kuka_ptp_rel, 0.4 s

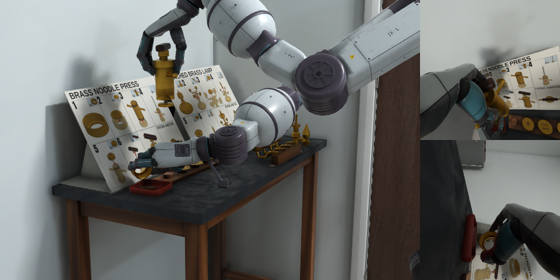R joints 64 -2 -88 53 -36 -55 48, 875 185 60, 79 -45 -42, 59 73 33, 36, tips 22 17 153, 22 90 154, 9 56 79. L joints 63 13 -32 88 17 -96 34, 838 77 322, 0 0 -100, -100 -9 0, 43, tips 22 -22 153, 30 -87 155, 6 -85 155. Torso joints 556. Camera 458 1671 480, 15 -96 -22, -99 -15 0

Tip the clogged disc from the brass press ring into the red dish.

R: PTP_REL {A1 0.01, A2 0.05, A3 -0.27, A4 -0.06, A5 -0.50, A6 0.06, A7 0.18}
R: GRIP(20.1)
L: PTP_REL {A1 0.00, A2 0.01, A3 0.02, A4 -0.07, A5 0.02, A6 0.05, A7 -0.03}
L: GRIP(28.2)
